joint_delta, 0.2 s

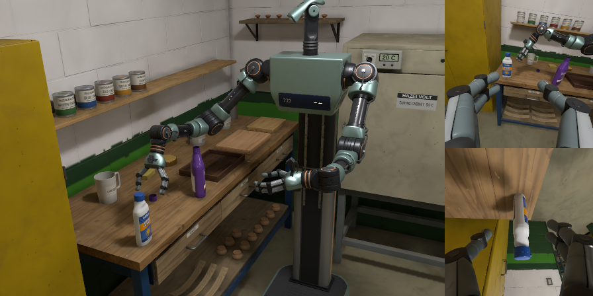R joints 25 35 74 -140 71 74, 642 -474 195, 52 6 -85, -12 99 -1, 92, tips 0 -55 146, 12 54 147, -12 54 146. L joints 35 0 63 79 -88 13, 612 6 307, 7 -98 -18, -99 -8 8, 63, tips 0 41 146, 12 -40 147, -12 -40 147. Torso joints 914. Camera 1876 536 947, -82 -45 -35, -46 89 -4

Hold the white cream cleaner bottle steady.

R502496491501490495499t500503500i500498500m500498500 L500500500500500500501t500500500i500500500m500500500
